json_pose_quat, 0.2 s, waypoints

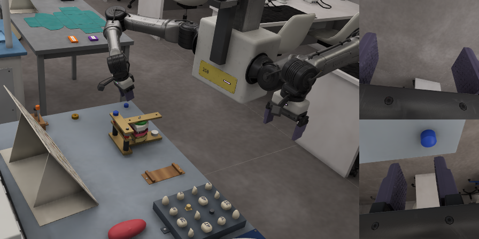R 314 -307 71, -34 4 -94, -11 -99 -1, 37. L 333 474 346, 0 0 -100, 0 -100 0, 94. Base. Camera 1303 961 948, -62 -58 -52, -73 67 13
{"right": {"position": [0.314, -0.307, 0.071], "rotation": [0.012, -0.984, 0.053, 0.172], "gripper": 0.037}, "left": {"position": [0.333, 0.474, 0.346], "rotation": [0.001, 1.000, 0.001, -0.001], "gripper": 0.094}, "base": [0.000, 0.000, 0.000]}

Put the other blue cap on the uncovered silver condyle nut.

{"right": {"position": [0.299, -0.321, 0.061], "rotation": [0.019, -0.979, 0.083, 0.187], "gripper": 0.042}, "left": {"rotation": [0.001, 1.000, 0.001, -0.002]}}
